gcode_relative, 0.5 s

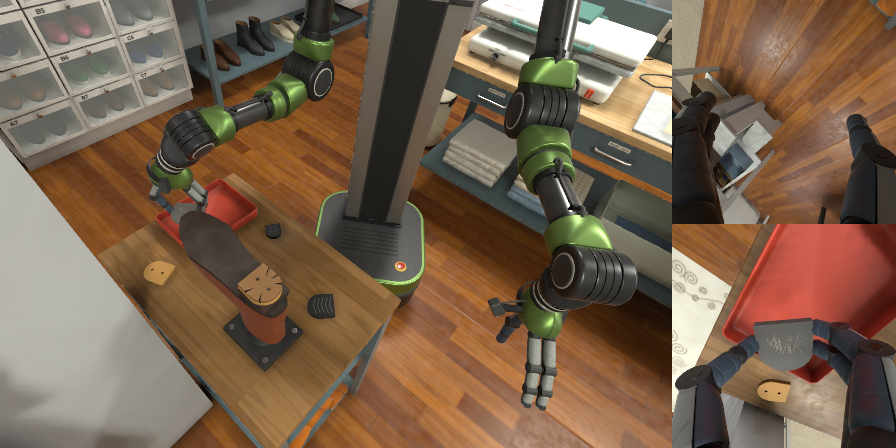R 450 -505 64, 0 0 -100, -12 99 0, 49, tips 0 -33 144, 12 33 146, -12 33 146. L 727 220 122, 48 0 -88, -88 0 -48, 126, tips 0 75 145, 12 -74 147, -12 -74 147. Base. Camera 979 -114 743, -63 -3 -77, -13 99 7

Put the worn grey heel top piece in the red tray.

T1 G91 G1 X0.7 Y0.6 Z-0.1 A0.0 B0.0 C0.0 S33.8
